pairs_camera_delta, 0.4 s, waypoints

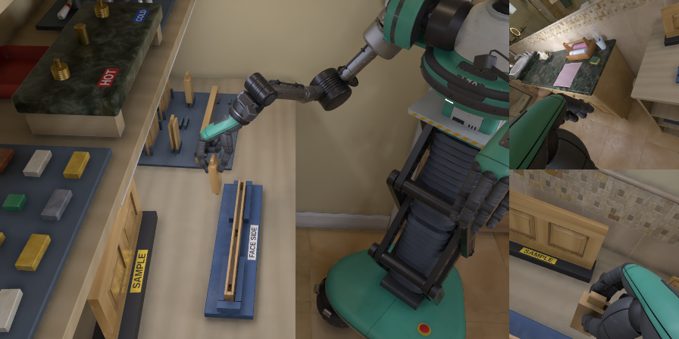R -96 -6 1156, -3 91 41, -100 -5 4, 15, tips 16 35 124, 23 65 124, 3 64 124, -10 40 66, -22 39 60. L 351 43 745, 1 73 69, 70 -49 51, 96, tips 15 12 123, 21 -106 124, 4 -106 125, -13 -107 122, -28 -104 102. Base. Camera 1836, 0 -73 -69

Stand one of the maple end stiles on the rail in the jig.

R: position x=+26 y=+104 z=-104 rotation rx=-0.1 ry=-0.2 rz=-0.2 grip=-15 thumb thumb_x=+1 thumb_y=+18 thumb_z=-7 index index_x=-1 index_y=-9 index_z=-3 middle middle_x=+0 middle_y=-8 middle_z=-3 ring ring_x=+0 ring_y=+0 ring_z=+0 little little_x=+0 little_y=+0 little_z=+0 | L: position x=+0 y=+0 z=+0 rotation rx=+0.1 ry=+0.0 rz=+0.0 | base forward=+0 left=+0 turn_left=+0.0
